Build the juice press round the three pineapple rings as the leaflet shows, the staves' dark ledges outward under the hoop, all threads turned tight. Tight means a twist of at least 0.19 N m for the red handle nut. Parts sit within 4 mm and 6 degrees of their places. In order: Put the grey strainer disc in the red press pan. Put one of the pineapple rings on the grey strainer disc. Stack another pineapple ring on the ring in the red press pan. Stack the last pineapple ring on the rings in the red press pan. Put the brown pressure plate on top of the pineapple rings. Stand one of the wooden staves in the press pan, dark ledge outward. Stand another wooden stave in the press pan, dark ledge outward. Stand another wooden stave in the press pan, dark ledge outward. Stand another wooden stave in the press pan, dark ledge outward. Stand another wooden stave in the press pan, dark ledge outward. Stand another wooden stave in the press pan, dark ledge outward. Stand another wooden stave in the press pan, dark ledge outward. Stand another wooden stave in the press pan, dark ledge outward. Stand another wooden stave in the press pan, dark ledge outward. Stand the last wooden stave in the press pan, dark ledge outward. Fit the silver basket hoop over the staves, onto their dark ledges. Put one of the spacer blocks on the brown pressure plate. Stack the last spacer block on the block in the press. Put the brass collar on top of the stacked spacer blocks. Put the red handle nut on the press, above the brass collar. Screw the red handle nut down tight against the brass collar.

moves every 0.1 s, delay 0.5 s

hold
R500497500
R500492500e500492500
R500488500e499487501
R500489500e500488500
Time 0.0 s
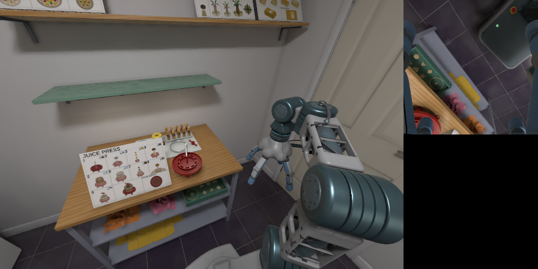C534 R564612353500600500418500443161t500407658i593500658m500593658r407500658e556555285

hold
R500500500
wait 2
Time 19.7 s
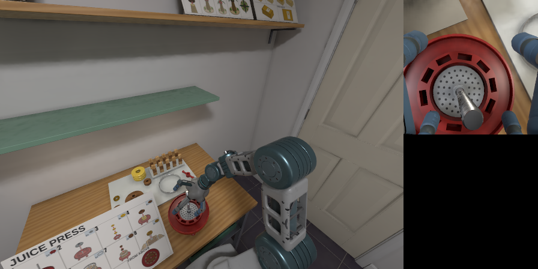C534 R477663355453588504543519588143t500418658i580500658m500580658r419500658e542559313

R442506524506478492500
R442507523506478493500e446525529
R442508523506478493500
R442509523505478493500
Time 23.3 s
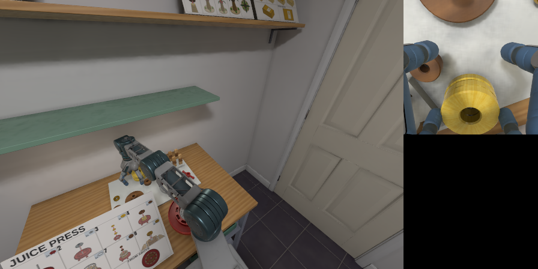C534 R396682400500600500421500562106t500442658i552500658m500567658r433500658e452609355

R500492500r503500500
R501485499500501500500m500496500
R506481491500507500500m500495500
R513480483500514500500r504500500
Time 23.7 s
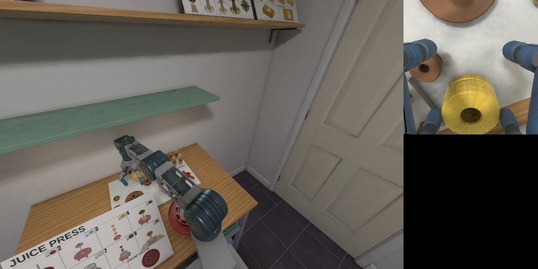C534 R396682400500600500421500562118t500433658i566500658m500570658r431500658e452609355

R522477474499523499500m500495500
R530475467498531499500m500495500r505500500
R538474465499536499500m500494500e542462483
R544472467499539498500r506500500e545464481
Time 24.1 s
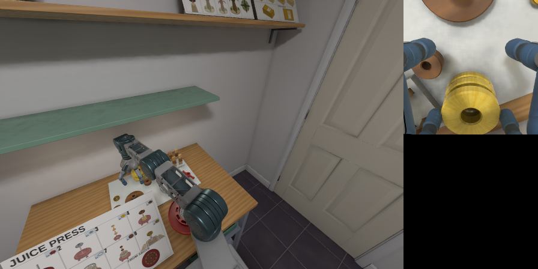C534 R396678400500600500423500563118t500433658i567500658m500570657r431500658e454605355

R547471472498541497500m500494500e544463482
R548471475498542497500m500494500e545464482
R550472477499542497500m500493500r506500500e546468481
R551472477500542497500r507500500e544471480
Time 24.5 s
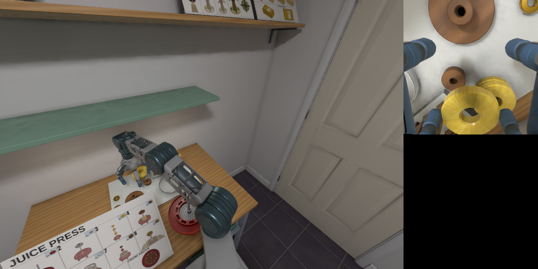C534 R407668388501600499452501588118t500433658i567500658m500569657r431500657e469589348

R550472477500542496500e543474479
R549473477500542496500e543476478
R550474478500542496500r507500500e544481478
R550476479500542496500m500492501e543483478
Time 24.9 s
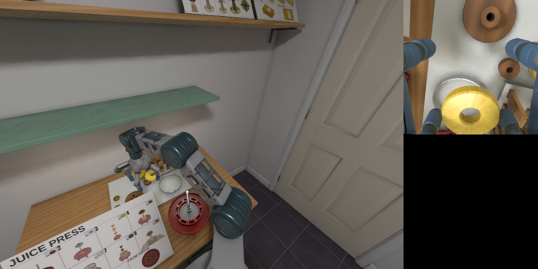C534 R427656376503600498511502599117t500433658i567500658m500569657r431500657e489574340

R547483480501538497500r507500500
R541491482501533498500
R532497487501525498500m500491500r508500500
R522501491501517499500
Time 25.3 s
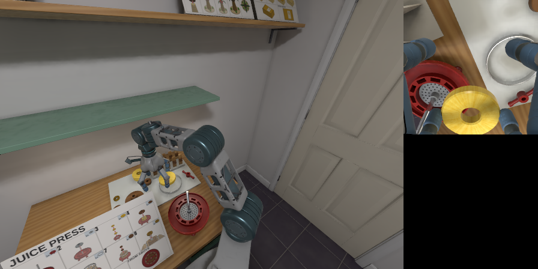C534 R449644367505600497568499574117t500433658i567500658m500569657r432500657e508563330

R510502496500508500500
R504501499
R501500500499500499500
hold
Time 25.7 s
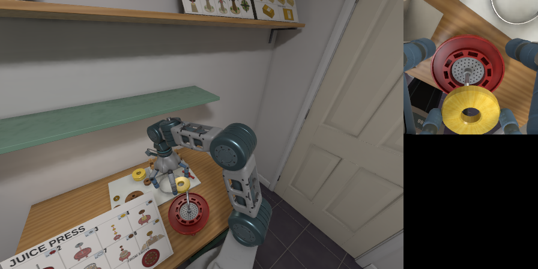C534 R466638360505600496594496533117t500433658i567500658m500569657r432500657e521559323

Rm500491501
R500501500r509500501
R501508499m500490501
R502516498m500490500
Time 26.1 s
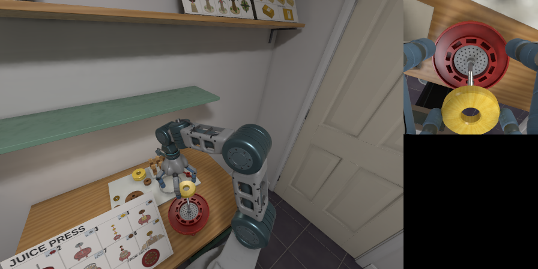C534 R472639357505600496598496518117t500433658i567500658m500568657r432500657e527558320

R502526499
R501534500
R500538500m500490500
R500538499
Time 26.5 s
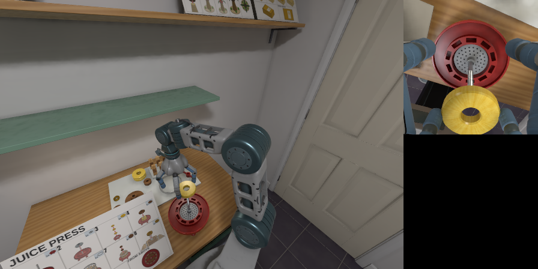C534 R472639357506600496598495518117t500433658i567500658m500568658r432500657e526558320

R500538500r510500500
R500538500
R500536500e487511508
R500532500r510500500e488512508
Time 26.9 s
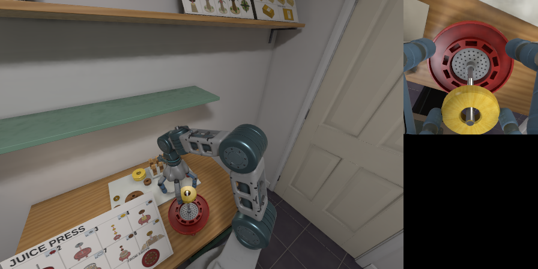C534 R473652357506600496598495518116t500433658i567500658m500568658r432500658e523559323

R501524500
R500516500t500495500i506500500m500495500r505500501
R500508500t500485500i516500500m500507502r493500502
Rm500510502r490500502
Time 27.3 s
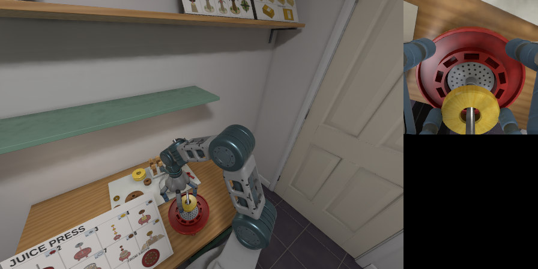C534 R473669357506600495598495518116t500433658i567500658m500568658r432500658e517563327

Rm500511501r489500501
Rm500508499r492500499
Rm500505498r495500498
hold
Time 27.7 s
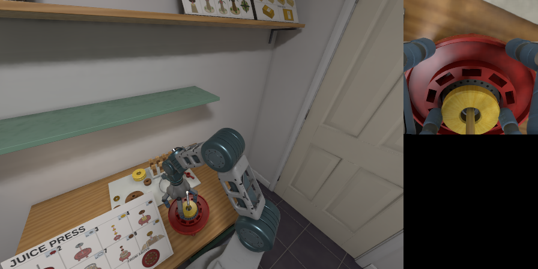C534 R473679357506600496598495518120t500430658i570500658m500568658r431500658e513566329

hold
hold
hold
Rt500505500i495500500m500494500r506500500
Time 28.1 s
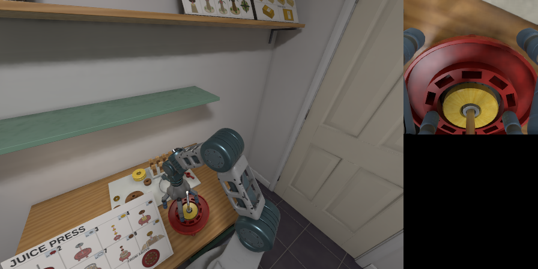C534 R473679357506600496598495518142t500418658i582500658m500579659r420500659e513566329

Rt500511500i489500500m500488500r512500500
Rt500511500i489500500m500488500r512500500
Rt500506500i494500500m500499500r505500500
Rt500504500i493500501m500493501r507500501
Rt500503500i496500500m500496500r504500500
hold
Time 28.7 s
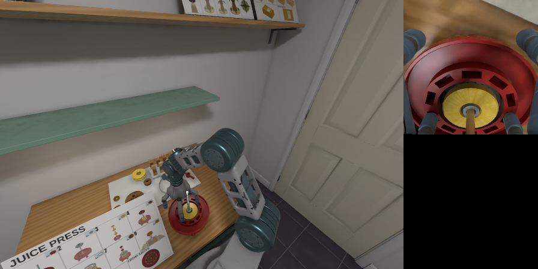C534 R473679357506600496598495518134t500423658i578500658m500577658r423500658e513566329

Rt500504500i495500500m500495500r505500500
Rt500511500i485500500m500485500r516500500
R500499500t500503500i495500500m500495500r505500500
R500497500t500496499i504500499m500504499r495500499
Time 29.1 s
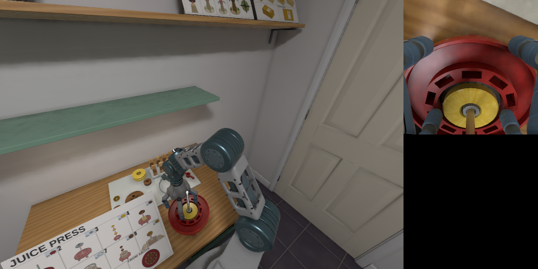C534 R473679357506600496598495518119t500431658i569500658m500569658r432500658e513566329

R499498501m500508499r491500499
R498499501
R498501501t500499500m500503500r497500500
R499502501t500496500i506500500m500505500r495500500
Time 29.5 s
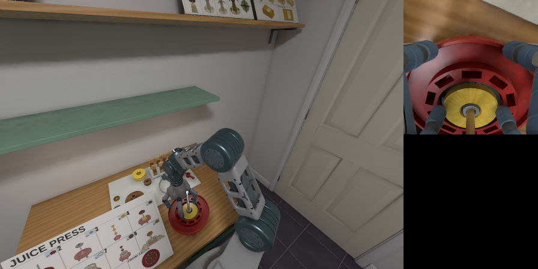C534 R473678357506600496598495518102t500439658i559500658m500560658r441500658e514566329

R500502500t500485500i516500500m500515500r485500500
hold
Rt500491500m500510500
hold
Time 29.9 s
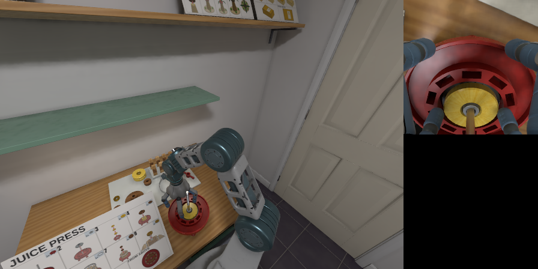C534 R472678357506600496598495518116t500433657i567500657m500567657r432500657e513566329

hold
hold
hold
R498494501500499500500
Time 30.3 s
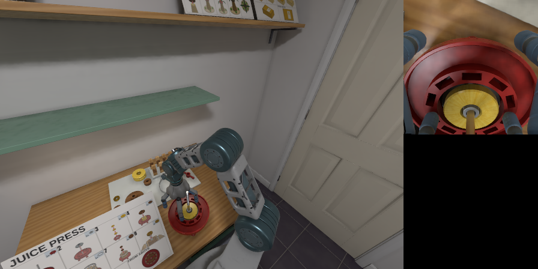C534 R472679357506600496598495518144t500418657i581500657m500581657r419500657e513566329

R496489502500497500500
R490489505500492501500
R481492509500486501500
R468495516499476501500
R455498522499466502500
R447501526499459502500
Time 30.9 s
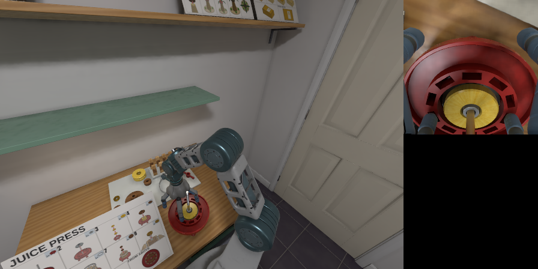C534 R472678357506600496598495518146t500418657i582500657m500583657r418500657e513566329

R443502528499456502500
R440502529499454503500e457527522
R440502529500454503500
R441502529500454503500
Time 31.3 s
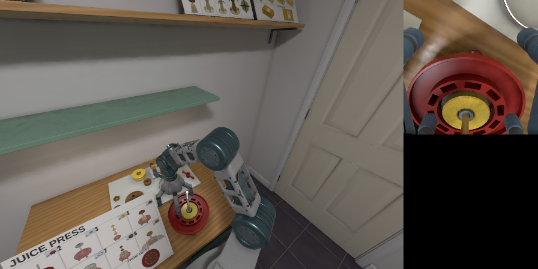C534 R461674363505600496589497546146t500418657i582500657m500583657r418500657e505568334

R440502529500454503500
R440503530501454503500
R442502530501455503500
R451502530502458503500
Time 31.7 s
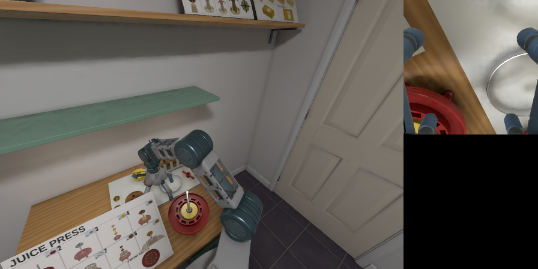C534 R439674373504600497549501587146t500418657i582500657m500583657r418500657e491576341

R461502531502463502500
R476501527502472501500
R486501520501481501500
R495500511501491501500
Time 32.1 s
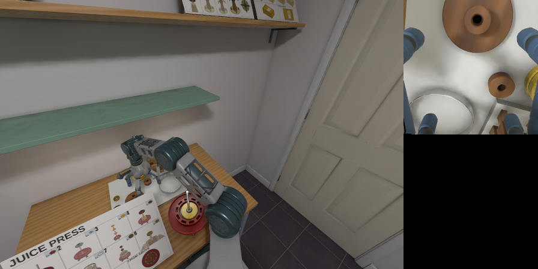C534 R413675385502600498482503598146t500418657i582500657m500583657r418500657e470589349

R499500505
hold
hold
R500506499
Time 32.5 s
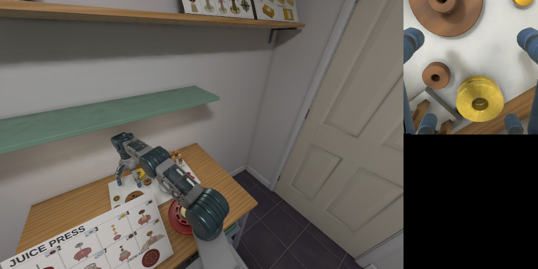C534 R396675398501600499430501572146t500418657i582500657m500583657r418500657e451606355

R501513499
R501517499e503509501
R501516500
R500515500
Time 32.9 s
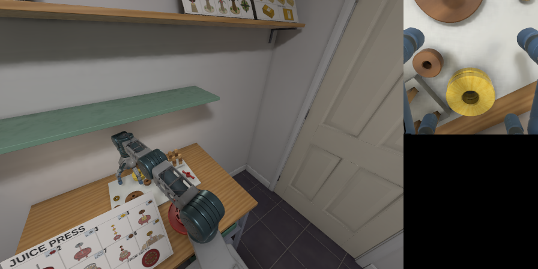C534 R395676400500600500427500568146t500418657i582500657m500583657r418500657e450607355

R500513500t500507500i494500500m500494500r507500500
R500508499t500513500i488500500m500488500r513500500
R500503500t500513500i488500500m500488500r512500500
R500500500t500502500i497500500m500497500r503500500
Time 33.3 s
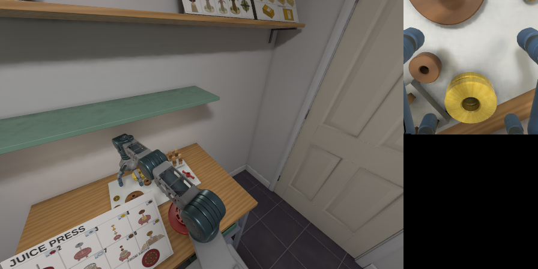C534 R395681400500600500427500568146t500418657i582500657m500583657r418500657e451610355

Rt500507501i488500501m500489501r511500501
Rt500513500i479500500m500479500r521500500
Rt500518499i473500499m500473499r528500499
Rt500497499i505500499m500499499r501500499
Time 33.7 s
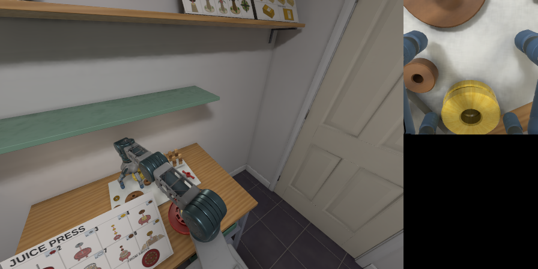C534 R395685400500600500427500568129t500427657i575500657m500575657r426500657e451611355

Rt500490500
hold
Rm500498500
hold
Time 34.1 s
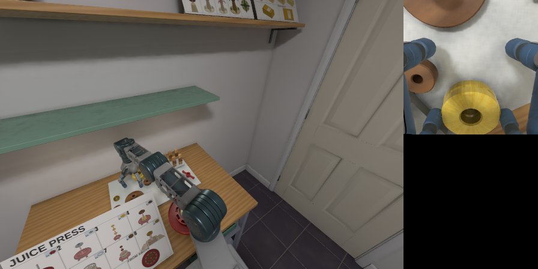C534 R395686400500600500427500568110t500439658i558500658m500568658r433500658e451611355

R500498500m500497500
R500492500m500496501r503500501
R501484499500501500500
R506480492500506500500m500496501r504500501
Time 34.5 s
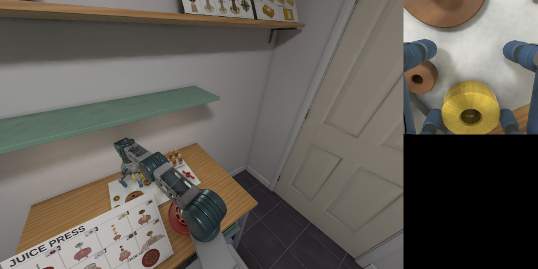C534 R395686400500600500427500568118t500433657i566500657m500570657r431500657e451611355

R513479485500513500500m500496500r505500501
R522475476500522499500
R529471469499529498500m500495500r505500500
R537469467499534498500e540460483
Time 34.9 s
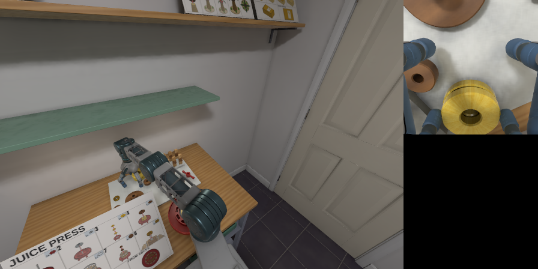C534 R395684400500600500427500568118t500433657i567500657m500569657r430500657e451610355

R543469469499538498500r506500500e544463483
R548469473499540498500m500495500
R549469475499540497500
R550470476499540497500m500494500r506500500
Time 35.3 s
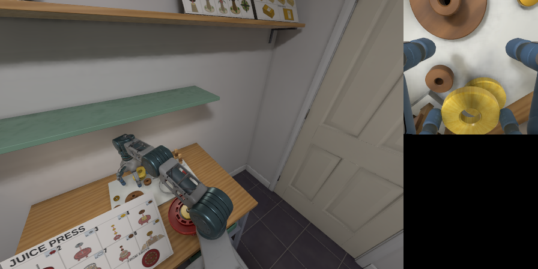C534 R402674392501600500446500584117t500433657i567500657m500569657r431500658e462594350

R550470477499540497500
R551470477499541496500r507500500
R551471477500541496500
R551472477500541496500m500494500
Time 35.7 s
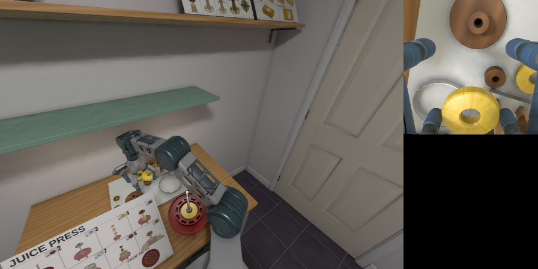C534 R421661380503600499500501600117t500433657i567500657m500569657r431500657e481578343

R551474478500540496500
R548481479501537497500r507500500
R544489481502532498500m500493500
R534497485501524499500
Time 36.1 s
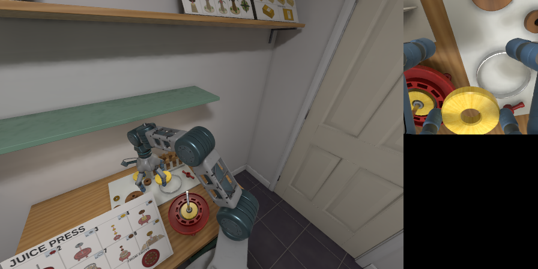C534 R442648370505600497557500582117t500433657i567500657m500568657r432500657e501565333

R522502490500516500500m500493501r507500500
R510502496500508499500
Rm500493501r508500500
R500500500
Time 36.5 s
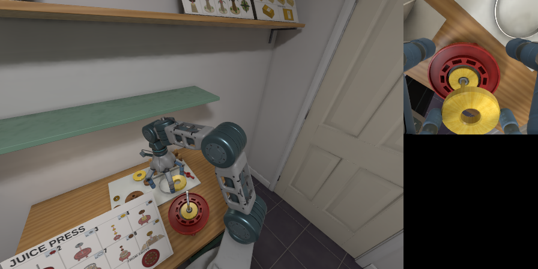C534 R463639361506600496593496538117t500433657i567500657m500568657r432500657e521558323

R500500500500500500500m500492500
Rr508500501
R500501500
R501508500
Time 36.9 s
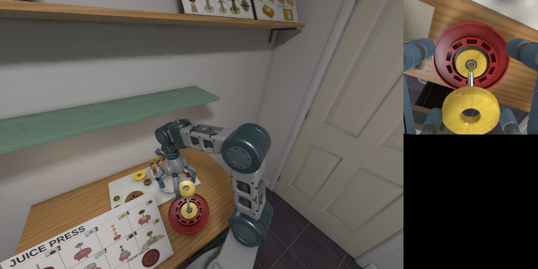C534 R472639357505600496598495518117t500433657i567500657m500568658r432500657e526557320

R502517499
R501527499
R500534500m500492500e493507506
R500537500r509500500e491508508
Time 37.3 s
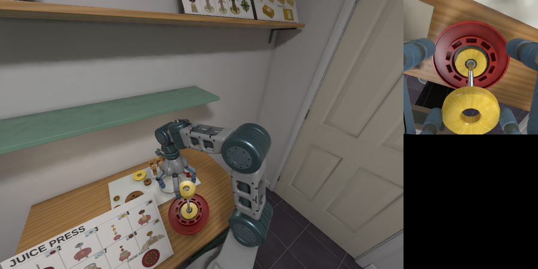C534 R472639357506600496598495518116t500433657i567500657m500568658r432500657e526557320

R500537500e489507509
R500537500e488507510
R500537500e487509509
R500534500r509500500
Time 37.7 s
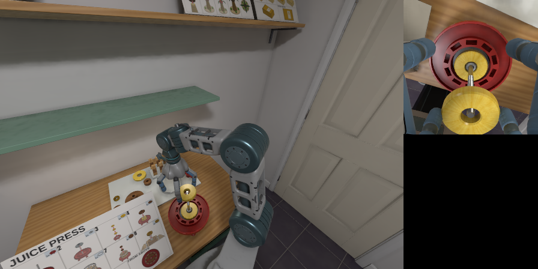C534 R472648357506600496598495518116t500433657i567500657m500568658r432500658e524558322

R500530500
R500522500
R501514500t500494500i506500500m500498500r503500500
R500507500t500485500i515500500m500509501r492500501
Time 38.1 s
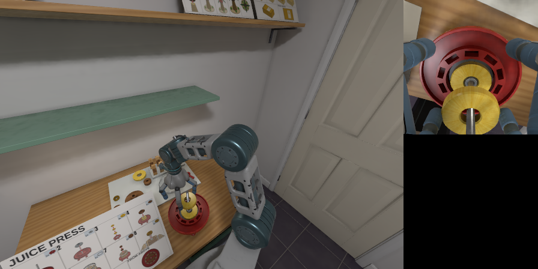C534 R472664357506600496598495518116t500433657i567500657m500568658r432500658e518561326

Rm500512501r489500501
Rm500513501r488500501
Rm500508499r492500499
Rm500503499
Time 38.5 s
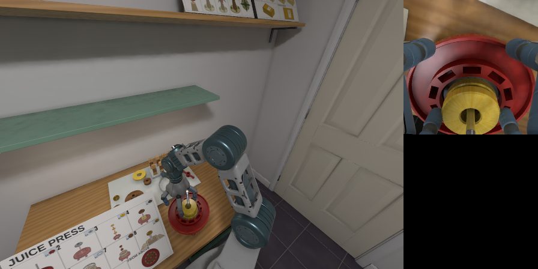C534 R472675357506600496598495518117t500432657i567500657m500568658r432500658e514564329

hold
hold
R499494500
R497488501500498500500
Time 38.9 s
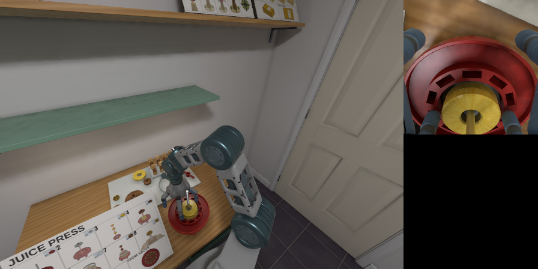C534 R472676357506600496598495518144t500418658i581500657m500581659r420500659e513564329

R493486503499494500500
R486488506498490500500
R476492511498483501500
R466497515499475501500
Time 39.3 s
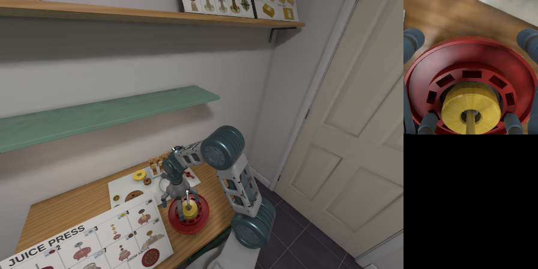C534 R472675357506600496598495518145t500418657i582500657m500582658r418500658e514564329

R456502519499467502500
R450505523499462503500e465519519
R447506526499460503500e463523520
R447506526500459503500e459525520
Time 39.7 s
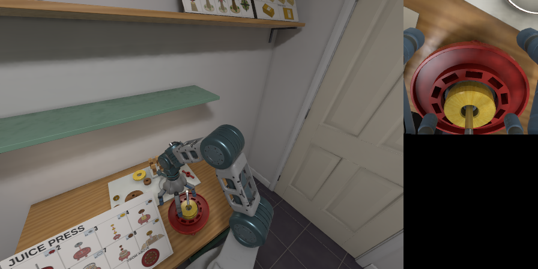C534 R466670360505600495594496533145t500418657i582500657m500582658r418500657e511564330

R446507526500458503500
R446507527500458504500
R447507527501458504500
R447507528501458503500
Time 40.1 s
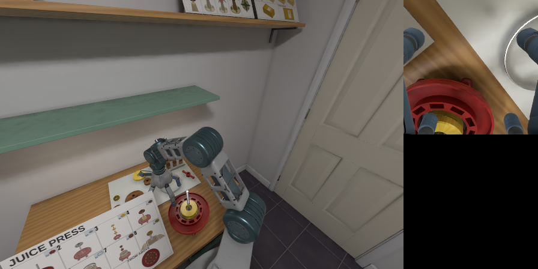C534 R445673369505600496563500577145t500418657i582500657m500582658r418500657e495573338

R447507528501459503500
R449507528502460503500
R458506529502463502500
R468505528502468502500
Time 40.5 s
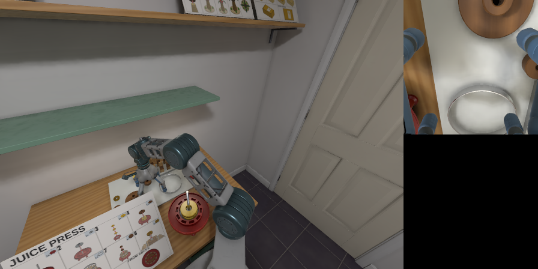C534 R422675380503600497505503600145t500418657i582500657m500582658r418500657e477584346

R480504524502476501500
R490502518502484501500
R495501510501492501500
hold
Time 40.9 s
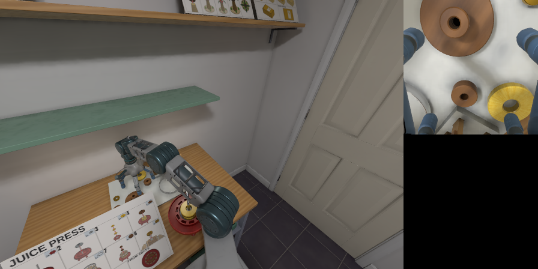C534 R401678392501600498447502585145t500418657i582500657m500582658r418500657e458599353

R500500501
hold
R500501500t500501500i499500500
R501506500501498500500t500505501i492500502m500493502r507500502
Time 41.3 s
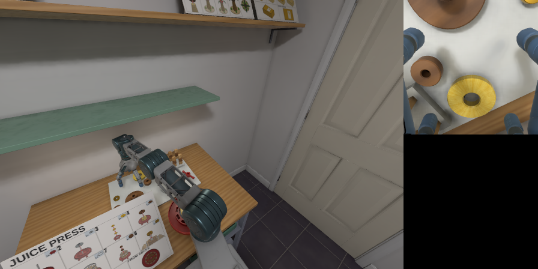C534 R395679399500600499427501568145t500418657i582500657m500582658r418500657e451608355

R502512499500496500500t500503500i497500500m500497500r503500500e503506501
R503516499500497500500t500506501i490500502m500491502r509500502e503509502
R502517500500498500500t500500499i501500499m500500499r500500499
R501515499r498500499
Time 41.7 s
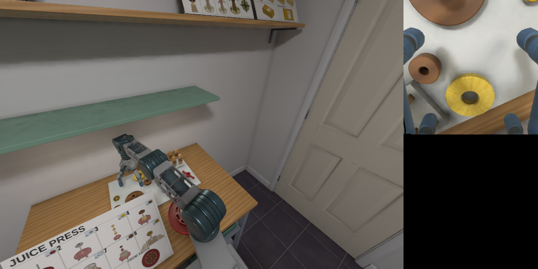C534 R395680400500600500427500568145t500418657i582500657m500582658r418500657e451608355

R501513500t500504500i498500499m500499499r501500499
R500508500t500501500i499500500m500501500r500500499
Rt500506501i492500501m500493501r508500501
Rt500504500i496500500m500496500r504500500
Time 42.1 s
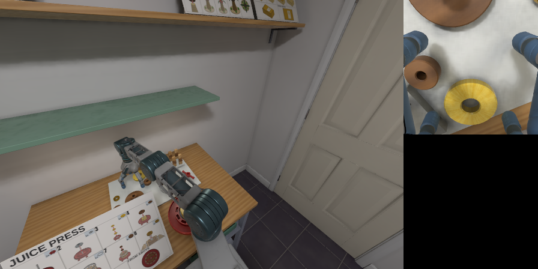C534 R396686399500600500424500565133t500423658i574500659m500576659r424500659e452610355

Rt500504500i496500500m500492500r504500500
Rt500503499i497500499m500498499r503500499
Rt500504499i497500499m500502499r504500499
Rt500504500i493500500m500494500r508500500
